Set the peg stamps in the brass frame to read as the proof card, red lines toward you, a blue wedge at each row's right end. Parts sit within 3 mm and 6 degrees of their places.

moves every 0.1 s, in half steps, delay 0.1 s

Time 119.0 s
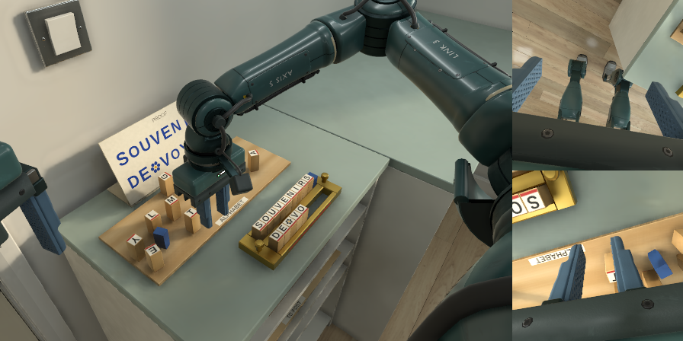C541 R481623356501600500429500430028e545549393 L450572288500600499538501592110e464528216

R422500475502596501500
R419498476502596501500
R424500476501592503500
R426500476501590503500
R439500481499576502500
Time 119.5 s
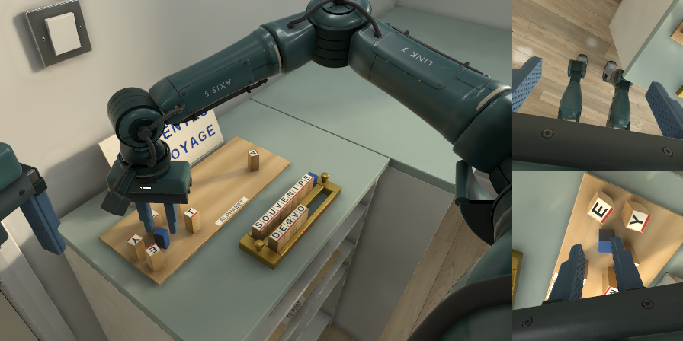C541 R460623349501600500401501510028e527549381 L450572288500600499538501592110e464528216

R458500487500552500500
R477500493500530500500
hold
R498500499
hold
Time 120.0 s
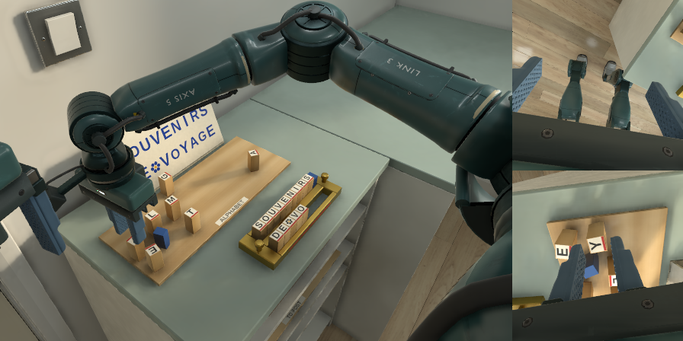C541 R451623346501600500414501551028e519551373 L450572288500600499538501592110e464528216

hold
R500508500
R500518500502500501500
R500526500
R501528498
R500524500
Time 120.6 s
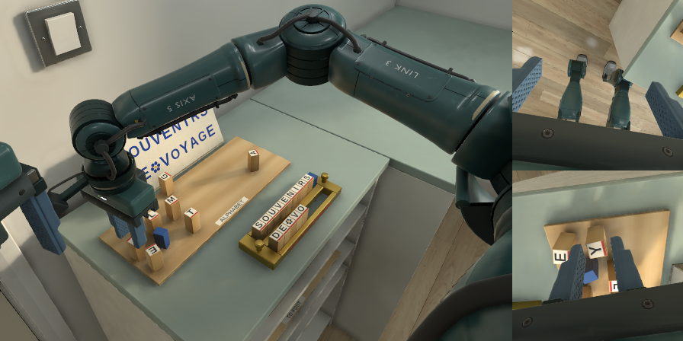C541 R450626346500600501414500550028e519552373 L450572288500600499538501592110e464528216

R498516499
R500508500
hold
hold
hold
